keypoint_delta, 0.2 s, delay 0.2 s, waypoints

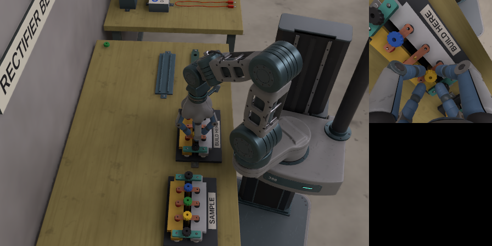R 51 1040 895, 0 100 0, 5 0 -100, 33, tips 0 -26 157, 26 0 158, 0 26 157, -26 0 157. Base. Camera 1122, 1 75 67, 100 -1 0

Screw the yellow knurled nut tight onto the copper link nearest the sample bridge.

R500508500472500495527499503t500502500i500500500m500500500r500500500 B500500500
